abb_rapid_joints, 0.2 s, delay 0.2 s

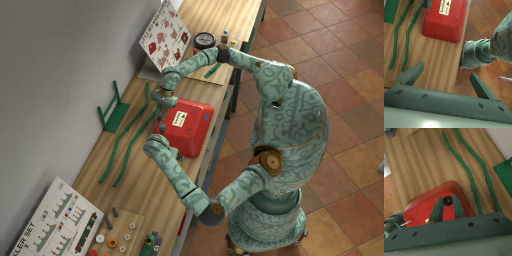R joints 104 17 -89 74 -99 75 -42, 607 23 975, 13 49 -86, 97 -24 0, 21. L joints 129 65 -94 99 -92 114 -89, 469 291 1107, 0 -43 -90, -100 1 0, 110. Torso joints 251. Base. Camera 139 1039 2391, 17 -57 -80, -96 -29 0
T_ROB_R: MoveAbsJ [104.2,16.7,-89.3,73.6,-98.6,74.9,-42.3], vmax, fine, tool0;
T_ROB_R: g_MoveTo 21.5;
T_ROB_L: MoveAbsJ [128.8,65.4,-94.3,99.0,-92.3,113.7,-88.6], vmax, fine, tool0;
T_ROB_L: g_MoveTo 110.0;
Set_torso [250.8];
Set_base [0.0,0.0,0.0];

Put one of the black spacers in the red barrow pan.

T_ROB_R: MoveAbsJ [102.6,17.0,-89.7,74.0,-99.2,73.5,-41.3], vmax, fine, tool0;
T_ROB_R: g_MoveTo 0.0;
